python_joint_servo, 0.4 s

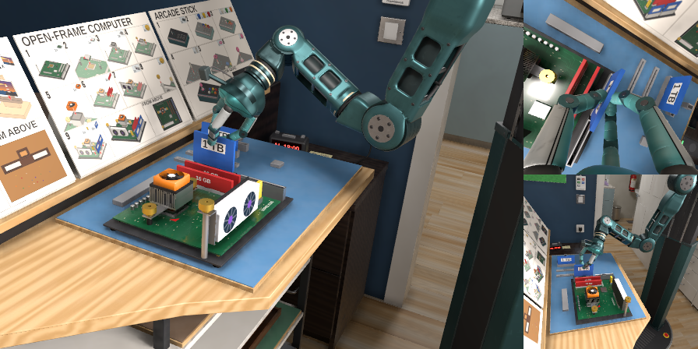R joints 39 12 108 47 -96 86, 484 -203 121, 44 -19 -88, -49 -87 -5, 2, tips 0 -15 152, 6 3 151, -6 3 151. Torso joints 749. Base. Camera 478 946 563, -8 -91 -41, -100 5 7
arm.servo_j([0.686, 0.201, 1.889, 0.824, -1.678, 1.501])
arm.gripper.move(0.002)
arm.move_thumb(0.000, -0.015, 0.152)
arm.move_index(0.006, 0.003, 0.151)
arm.move_middle(-0.006, 0.003, 0.151)
torso.move(0.749)
base.move(0.000, 0.000, 0.000)

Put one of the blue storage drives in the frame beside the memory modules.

arm.servo_j([0.695, 0.255, 1.833, 0.842, -1.737, 1.525])
arm.gripper.move(0.003)
arm.move_thumb(0.000, 0.002, 0.144)
arm.move_index(-0.011, -0.007, 0.139)
arm.move_middle(0.013, -0.007, 0.138)
